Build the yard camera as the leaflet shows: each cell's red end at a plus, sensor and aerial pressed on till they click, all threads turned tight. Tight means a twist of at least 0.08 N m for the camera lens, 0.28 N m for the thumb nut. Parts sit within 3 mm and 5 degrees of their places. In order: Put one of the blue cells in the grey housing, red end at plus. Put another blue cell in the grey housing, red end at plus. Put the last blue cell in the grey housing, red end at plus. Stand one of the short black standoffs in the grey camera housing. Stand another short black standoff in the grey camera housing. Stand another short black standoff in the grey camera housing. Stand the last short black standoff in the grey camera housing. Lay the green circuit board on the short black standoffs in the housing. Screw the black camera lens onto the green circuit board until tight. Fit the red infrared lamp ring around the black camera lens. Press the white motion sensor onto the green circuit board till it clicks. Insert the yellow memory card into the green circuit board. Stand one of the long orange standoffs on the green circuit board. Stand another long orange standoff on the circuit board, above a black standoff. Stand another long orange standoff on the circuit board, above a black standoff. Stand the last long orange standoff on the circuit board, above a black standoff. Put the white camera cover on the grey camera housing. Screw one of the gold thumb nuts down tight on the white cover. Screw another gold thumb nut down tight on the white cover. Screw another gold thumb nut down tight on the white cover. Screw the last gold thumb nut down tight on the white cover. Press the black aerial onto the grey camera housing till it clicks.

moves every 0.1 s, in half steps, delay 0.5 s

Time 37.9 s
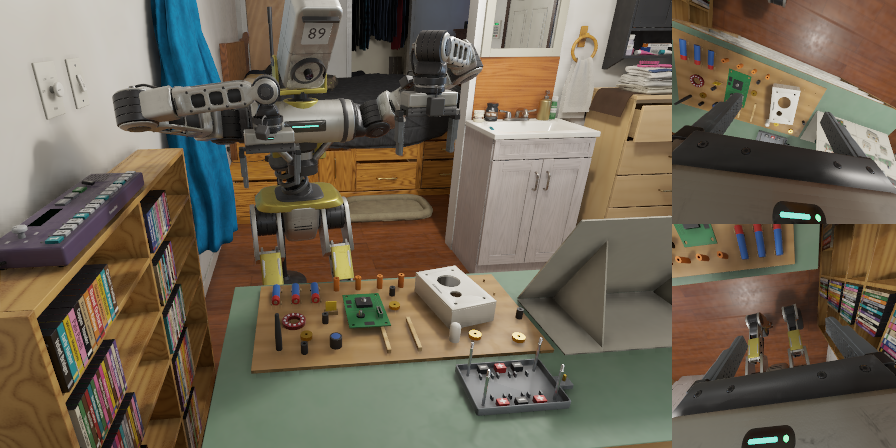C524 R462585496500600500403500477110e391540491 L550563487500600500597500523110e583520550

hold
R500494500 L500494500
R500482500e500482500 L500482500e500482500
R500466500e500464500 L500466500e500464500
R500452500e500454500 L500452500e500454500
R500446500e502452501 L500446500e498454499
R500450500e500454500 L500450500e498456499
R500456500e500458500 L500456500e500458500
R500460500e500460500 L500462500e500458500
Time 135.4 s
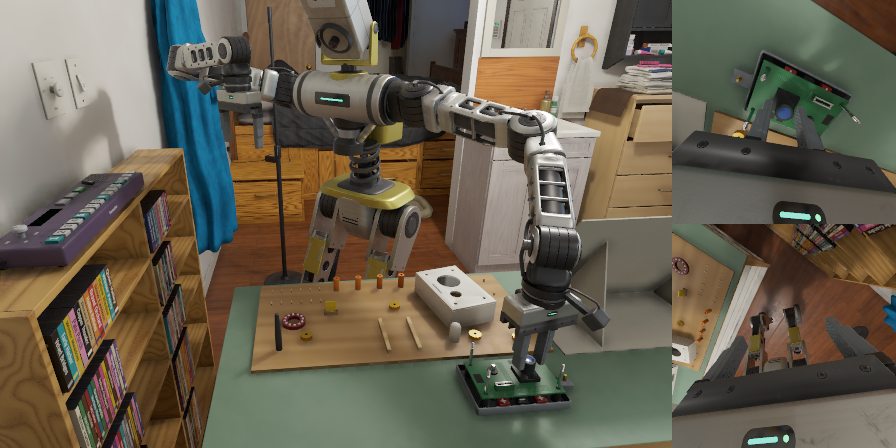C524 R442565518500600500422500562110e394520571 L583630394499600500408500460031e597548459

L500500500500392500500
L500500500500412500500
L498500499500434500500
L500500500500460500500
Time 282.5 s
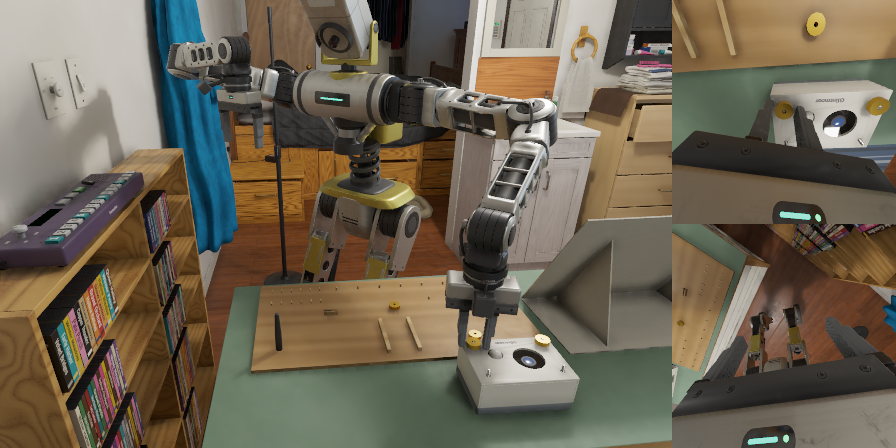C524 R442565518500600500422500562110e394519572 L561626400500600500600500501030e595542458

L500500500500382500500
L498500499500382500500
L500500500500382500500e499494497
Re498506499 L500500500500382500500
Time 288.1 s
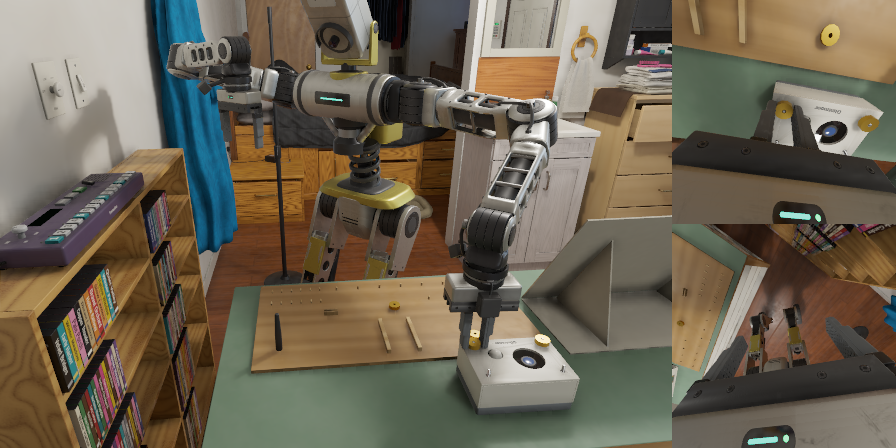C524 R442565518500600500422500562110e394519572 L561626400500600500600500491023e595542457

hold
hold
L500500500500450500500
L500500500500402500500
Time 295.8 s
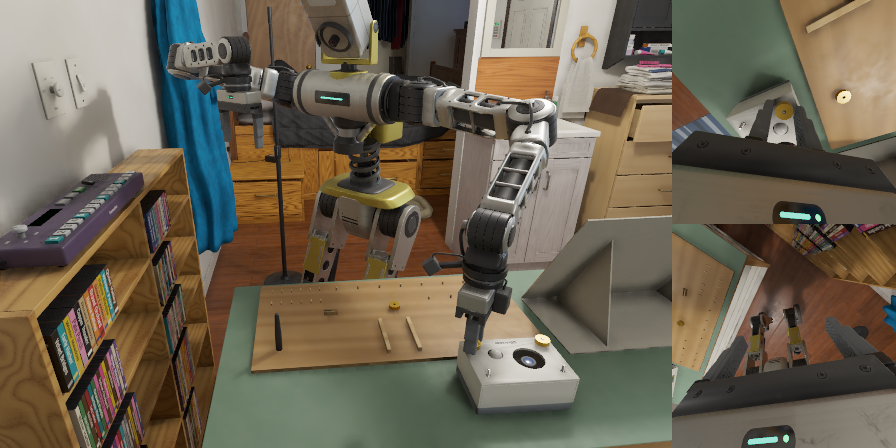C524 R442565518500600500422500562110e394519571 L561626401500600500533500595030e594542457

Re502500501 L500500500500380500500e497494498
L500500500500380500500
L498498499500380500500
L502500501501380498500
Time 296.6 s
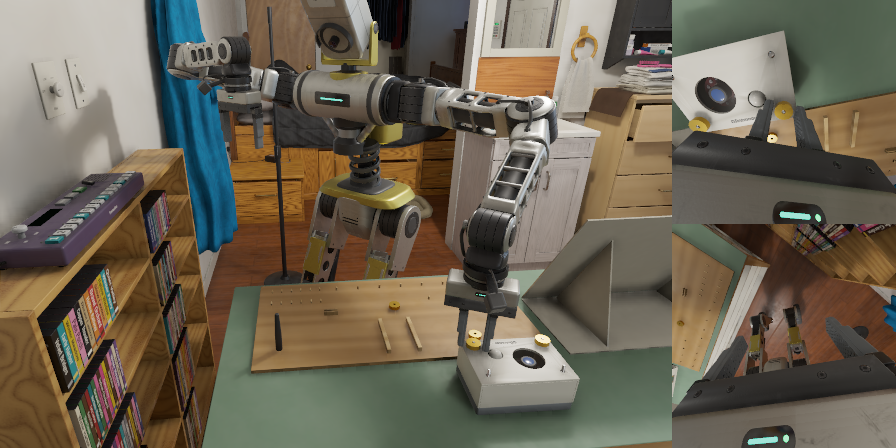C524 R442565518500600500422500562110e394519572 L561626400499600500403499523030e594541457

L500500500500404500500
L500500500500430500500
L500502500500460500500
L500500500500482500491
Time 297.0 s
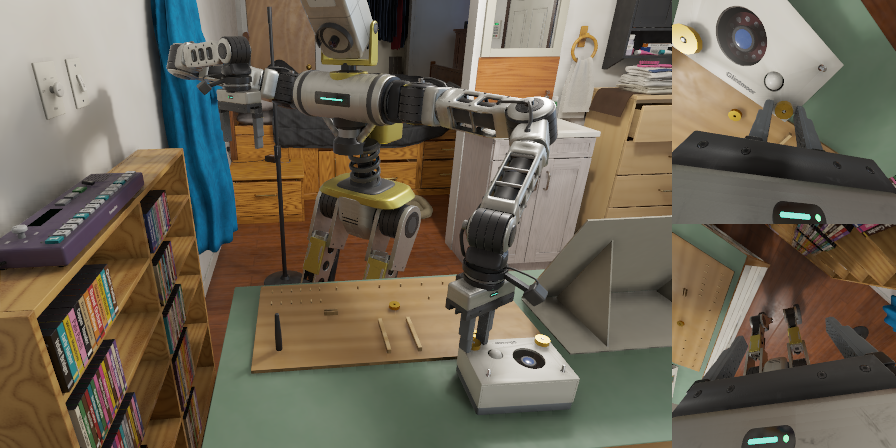C524 R442565518500600500422500562110e394519572 L561626401500600500428500430030e595542457

L498500499500494500500
hold
L500500500500500500500
L500500500500508500500
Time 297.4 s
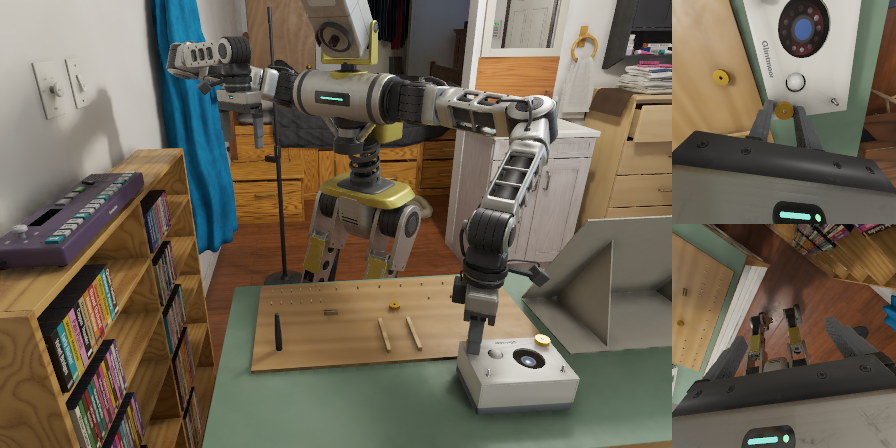C524 R442565518500600500422500562110e394519572 L561626401500600500475500403030e594541457

L500500500500548500500
L500500500500590500500
L500500500500610500500
L500500500500614500500
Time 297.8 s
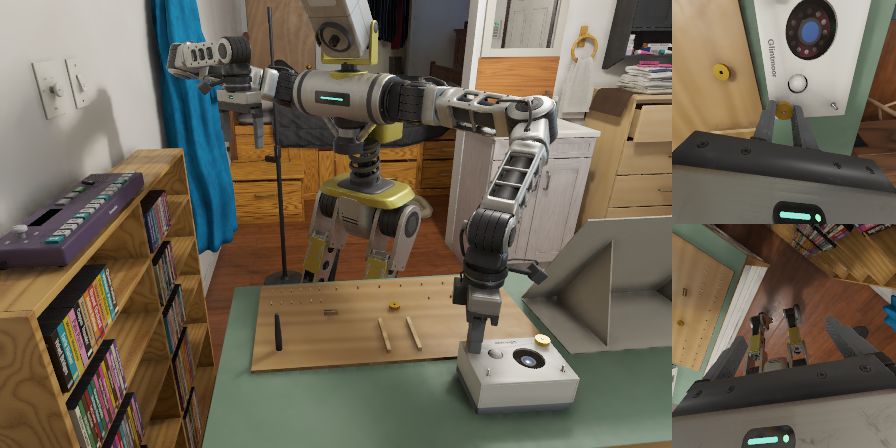C524 R442565518500600500422500562110e394519572 L561626401500600500478500403023e594541457

L500500500500616500500
L500500500500616500500e499496497
Re499508497 L500500500500616500500
L500500500500614500500
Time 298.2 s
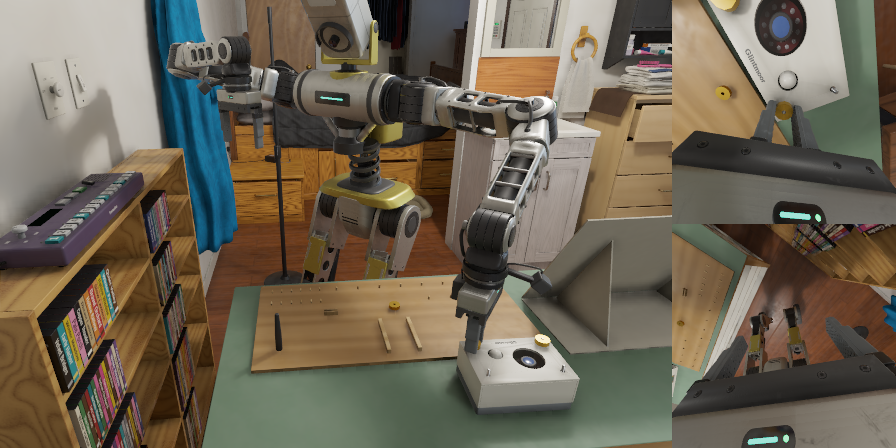C524 R442565518500600500422500562110e394519572 L561626401500600500430500428023e594542457

L500500500500614500500
L500500500500616500490e501494498
L500500500500616500490
L500500500500616500490
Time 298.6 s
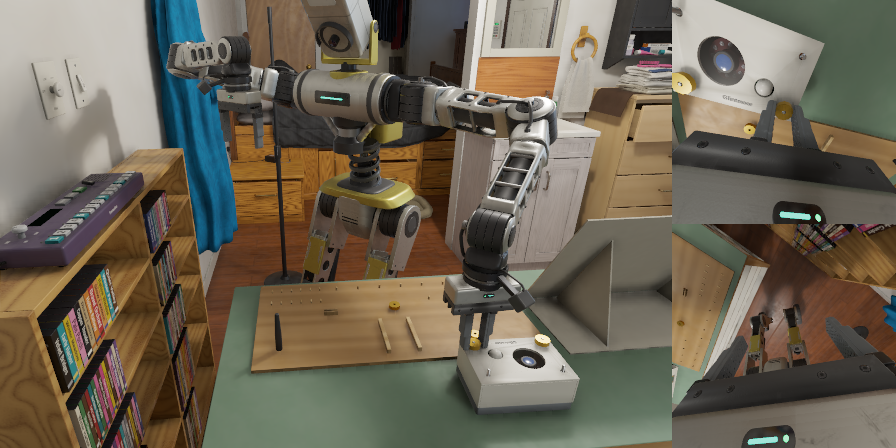C524 R442565518500600500422500562110e394519571 L561626400500600500400500506023e594541457

L500504500500616500500
L500506500500614500500
L500510500500606500500
L501512498500598500500
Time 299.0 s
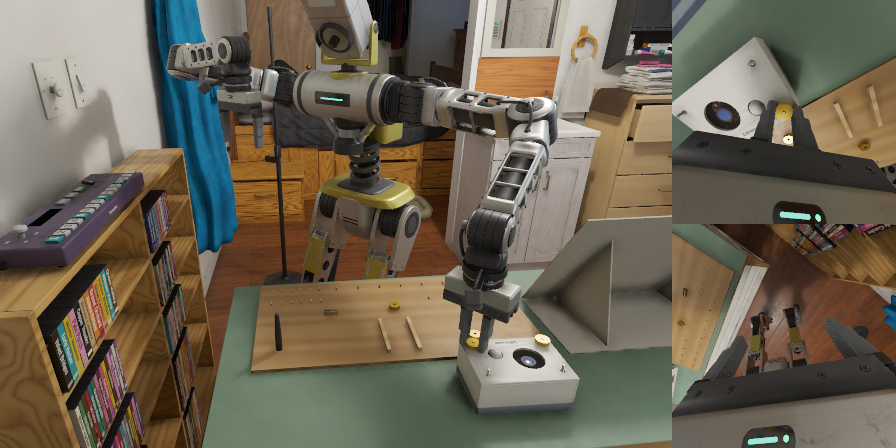C524 R442565518500600500422500562110e394520571 L561626401500600500439500579022e594541457

L501514498500590500500
L501514498500582500500e496500495
L501514498500574500500e497498498
L501514498500570500500e498498499
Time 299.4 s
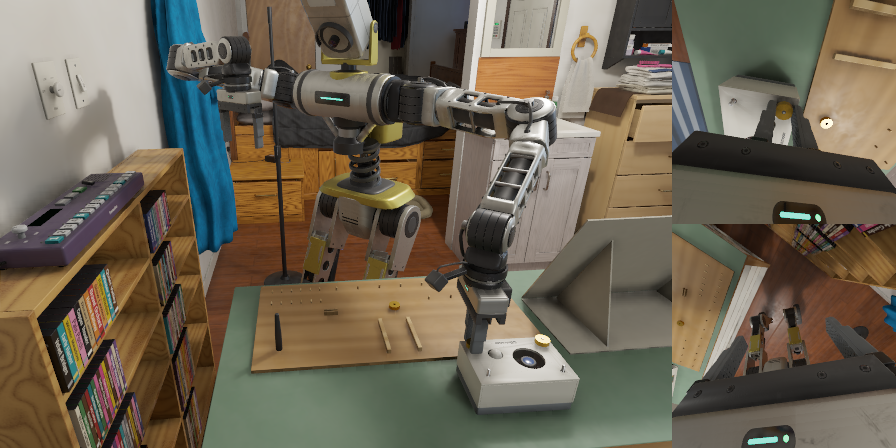C524 R442565518500600500422500562110e394520571 L561626401500600500517500599022e594542457

L501514498500564500500
L501514498500554500500
L501514498500534500500
hold
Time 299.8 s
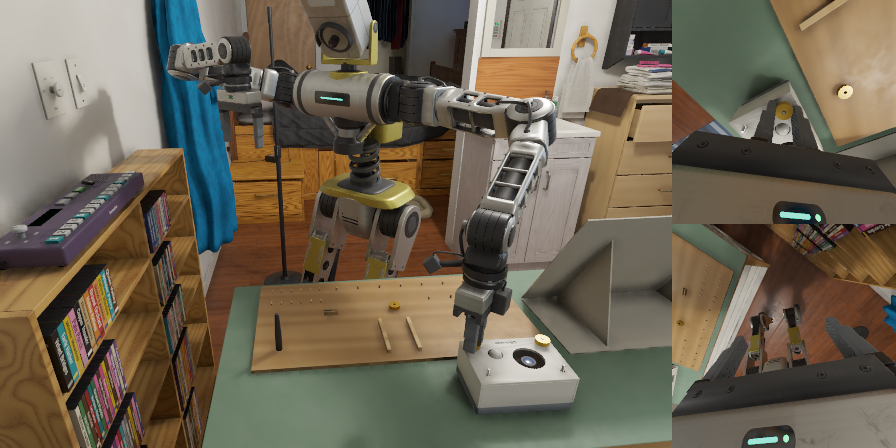C524 R442565519500600500422500562110e394520571 L561626401500600500570500572022e594542457

hold
L501506498
L501502498501504498510
L501500498500504500507
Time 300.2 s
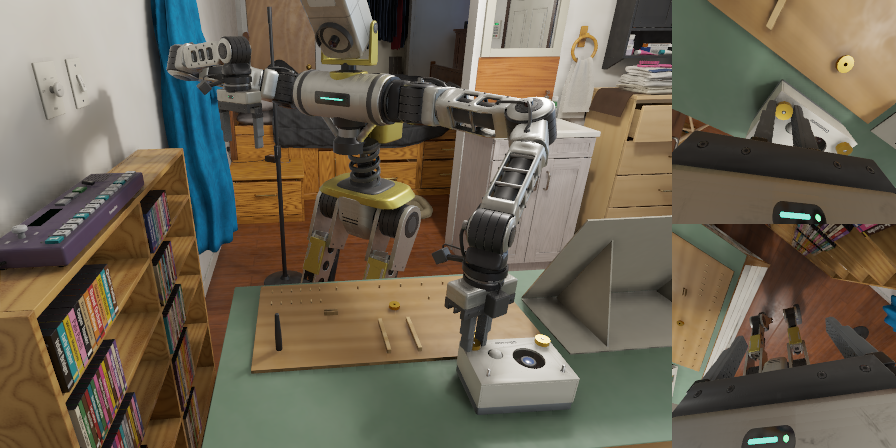C524 R442565519500600500422500562110e394520571 L561627401499600500590500543022e594542457

hold
hold
hold
hold
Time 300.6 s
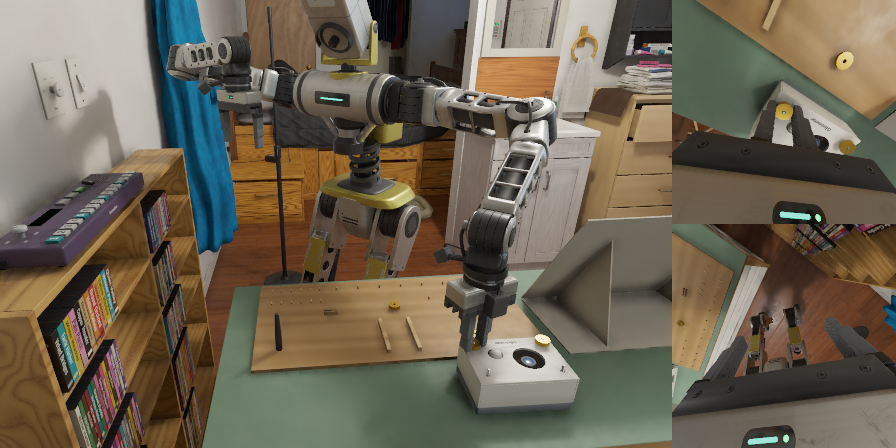C524 R442565518500600500422500562110e394520571 L561627401500600500591500542022e594542457

L499482502501498498500
L496466507501492498500
L485462524500468500500
L475470546500440500503
L468486560498422499500
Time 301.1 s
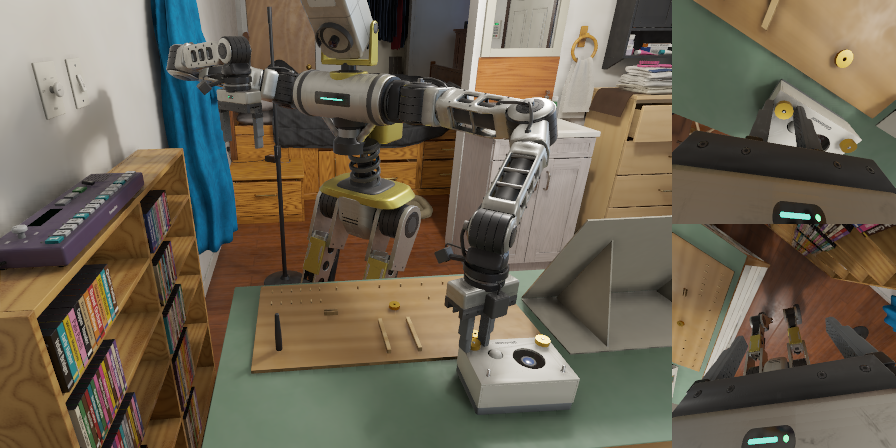C524 R442565518500600500422500562110e394520571 L561626400499600500591500540029e595542457

L465506565500414500500
L464516567500410500500
L464518567500410500500
L464518567500410500500
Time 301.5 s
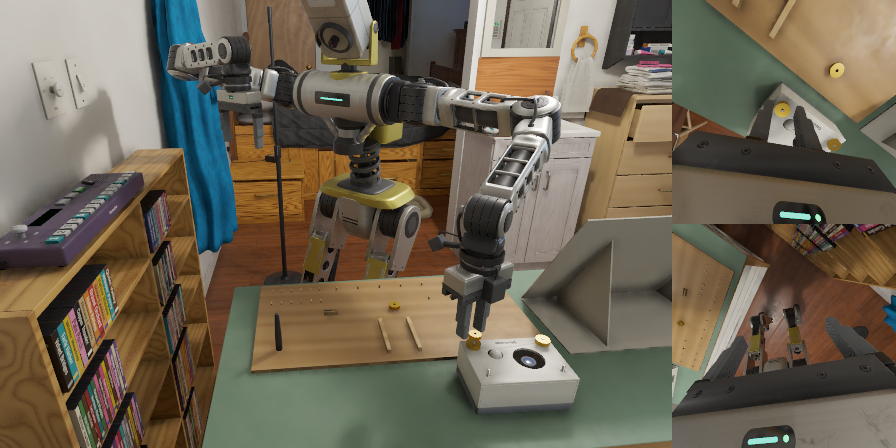C524 R442565518500600500422500562110e394520571 L558619406500600500580500560032e599541460

L464518567502410501503
L463518569502410501500
L463518569500410500500
L462518566500410500500
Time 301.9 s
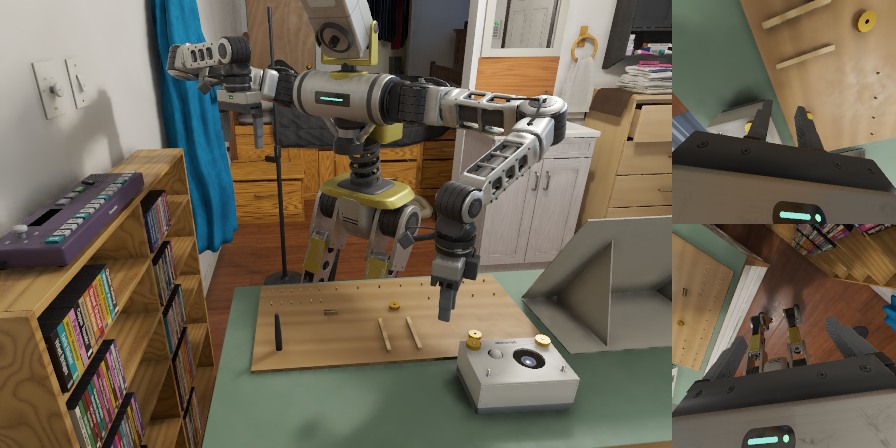C524 R442565518500600500422500562110e394520571 L550622420500600500527500596032e602542464

L462518566500410500500e486500484
L465520565500414500500e481498481
L469522559500422500503e479500481
L477524543500442500500
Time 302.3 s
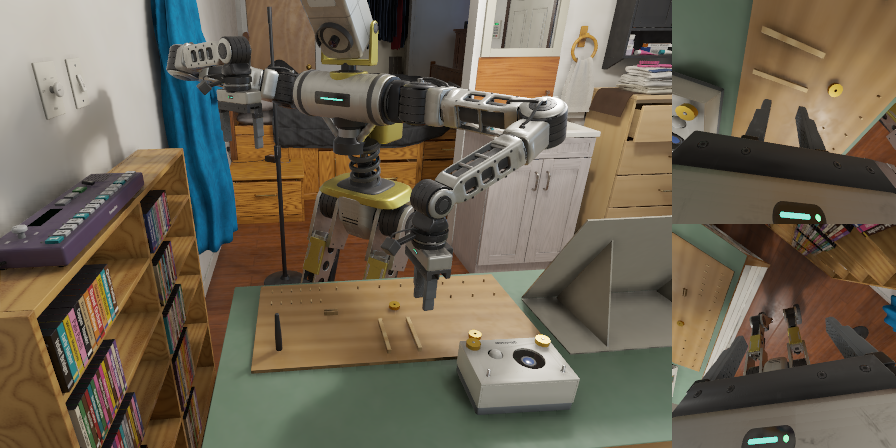C524 R442565518500600500422500562110e394520571 L542625435500600500462500593035e602543464

L487526525500464500500
L494518513
L498506503502496501500
hold
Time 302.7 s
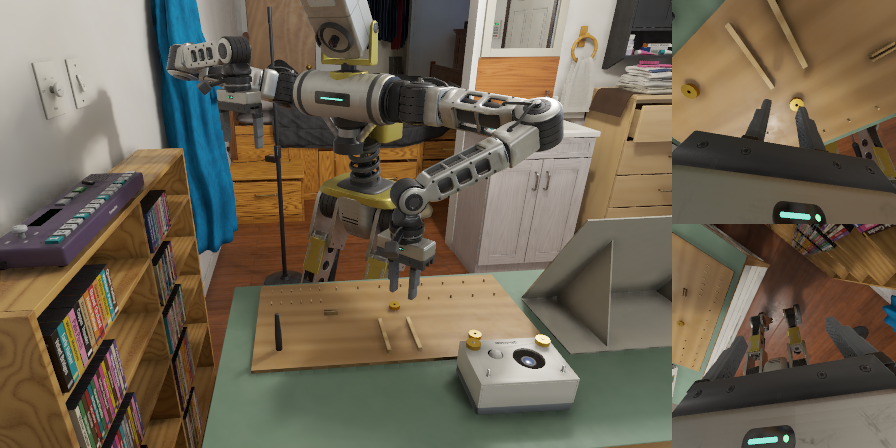C524 R442565518500600500422500562110e394520571 L535630448500600500415500553038e598543460

hold
hold
L501514498500492500500
L502530497498484499500
